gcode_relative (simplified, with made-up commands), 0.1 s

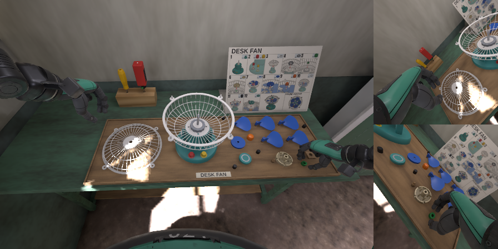R 376 -453 864, 0 0 -100, 93 38 -1, 27, tips 15 26 124, 24 68 125, 6 68 125, -10 40 66, -22 39 60. L 410 254 1090, 0 0 -100, -98 22 0, 23, tips 15 -28 124, 24 -66 125, 7 -65 126, -10 -40 66, -21 -39 60. Base. Head 0 49. Camera 88 0 1426, 64 0 -77, 0 -100 0

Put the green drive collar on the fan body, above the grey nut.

T1 G91 G1 X0.2 Y0.4 Z-2.7 A0.0 B0.0 C0.0 S27.5
T2 G91 G1 X0.0 Y0.0 Z0.0 A0.0 B0.0 C0.0 S22.4
